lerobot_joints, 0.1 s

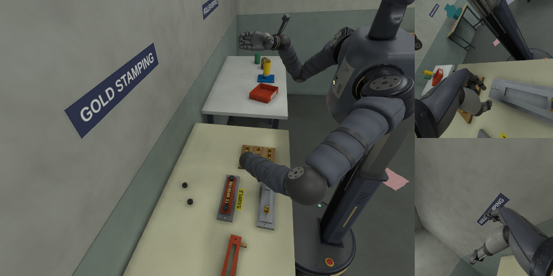R joints 24 39 -9 140 58 -33 95, 433 -82 1457, 5 98 17, 98 -9 20, 96, tips 15 -12 123, 21 106 124, 4 106 125, -13 107 122, -28 104 102. L joints 63 49 -105 98 111 -51 -106, 357 154 923, 9 -13 -99, 71 71 -2, 16, tips 15 -25 124, 15 -69 126, 6 -43 74, -10 -40 66, -22 -39 59. Torso joints 891. Base. Camera 396 820 1726, 23 -73 -65, -97 -23 -9
{"right_j1.pos": 23.6, "right_j2.pos": 39.1, "right_j3.pos": -9.1, "right_j4.pos": 140.0, "right_j5.pos": 57.8, "right_j6.pos": -33.1, "right_j7.pos": 95.4, "right_grip.pos": 100, "right_thumb_x.pos": 14.9, "right_thumb_y.pos": -12.0, "right_thumb_z.pos": 123.1, "right_index_x.pos": 21.1, "right_index_y.pos": 105.6, "right_index_z.pos": 124.2, "right_middle_x.pos": 3.9, "right_middle_y.pos": 106.3, "right_middle_z.pos": 125.3, "right_ring_x.pos": -12.6, "right_ring_y.pos": 106.7, "right_ring_z.pos": 121.6, "right_little_x.pos": -28.1, "right_little_y.pos": 104.4, "right_little_z.pos": 102.2, "left_j1.pos": 62.7, "left_j2.pos": 48.6, "left_j3.pos": -104.7, "left_j4.pos": 98.4, "left_j5.pos": 111.0, "left_j6.pos": -50.8, "left_j7.pos": -106.5, "left_grip.pos": 17, "left_thumb_x.pos": 15.1, "left_thumb_y.pos": -24.9, "left_thumb_z.pos": 124.0, "left_index_x.pos": 15.4, "left_index_y.pos": -68.8, "left_index_z.pos": 125.8, "left_middle_x.pos": 6.3, "left_middle_y.pos": -43.4, "left_middle_z.pos": 73.9, "left_ring_x.pos": -9.7, "left_ring_y.pos": -39.8, "left_ring_z.pos": 65.7, "left_little_x.pos": -21.5, "left_little_y.pos": -39.2, "left_little_z.pos": 59.5, "t1.pos": 891.3, "forward.pos": 0.0, "left.pos": 0.0, "turn_left.pos": 0.0}

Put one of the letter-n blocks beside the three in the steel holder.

{"right_j1.pos": 23.8, "right_j2.pos": 39.2, "right_j3.pos": -9.0, "right_j4.pos": 139.9, "right_j5.pos": 57.9, "right_j6.pos": -33.2, "right_j7.pos": 95.5, "right_grip.pos": 100, "right_thumb_x.pos": 14.9, "right_thumb_y.pos": -12.0, "right_thumb_z.pos": 123.1, "right_index_x.pos": 21.1, "right_index_y.pos": 105.6, "right_index_z.pos": 124.3, "right_middle_x.pos": 3.9, "right_middle_y.pos": 106.3, "right_middle_z.pos": 125.3, "right_ring_x.pos": -12.6, "right_ring_y.pos": 106.7, "right_ring_z.pos": 121.6, "right_little_x.pos": -28.1, "right_little_y.pos": 104.3, "right_little_z.pos": 102.2, "left_j1.pos": 63.6, "left_j2.pos": 47.8, "left_j3.pos": -107.6, "left_j4.pos": 102.6, "left_j5.pos": 105.0, "left_j6.pos": -37.6, "left_j7.pos": -86.9, "left_grip.pos": 17, "left_thumb_x.pos": 15.2, "left_thumb_y.pos": -24.2, "left_thumb_z.pos": 124.0, "left_index_x.pos": 15.3, "left_index_y.pos": -68.8, "left_index_z.pos": 125.7, "left_middle_x.pos": 6.3, "left_middle_y.pos": -43.5, "left_middle_z.pos": 74.1, "left_ring_x.pos": -9.8, "left_ring_y.pos": -39.7, "left_ring_z.pos": 65.7, "left_little_x.pos": -21.0, "left_little_y.pos": -39.2, "left_little_z.pos": 58.8, "t1.pos": 890.5, "forward.pos": 0.1, "left.pos": 0.0, "turn_left.pos": 0.0}
